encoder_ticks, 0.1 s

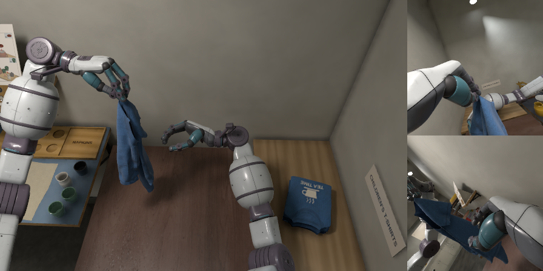R joints 71 35 -21 77 125 -73 19, 793 -184 348, -47 88 -3, 88 47 1, 33, tips 21 31 153, 29 85 155, 6 85 154. L joints 110 11 -32 58 117 -94 -35, 785 -62 595, -35 -53 -77, 3 82 -57, 0, tips 19 -54 152, 31 -62 155, 5 -59 153. Torso joints 422. Base. Camera 55 -253 1218, 66 -5 -75, -10 -100 -2
2857,2448,1813,2921,3471,1216,2264,33,21,31,153,29,85,155,6,85,154,3299,2171,1681,2708,3383,984,1652,0,19,-54,152,31,-62,155,5,-59,153,422,0,0,2048

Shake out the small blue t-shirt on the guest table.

2857,2448,1813,2921,3471,1215,2264,33,21,31,153,29,85,155,6,85,154,3281,2196,1677,2766,3366,1041,1698,0,25,-84,138,29,-40,144,7,-50,148,422,0,0,2048
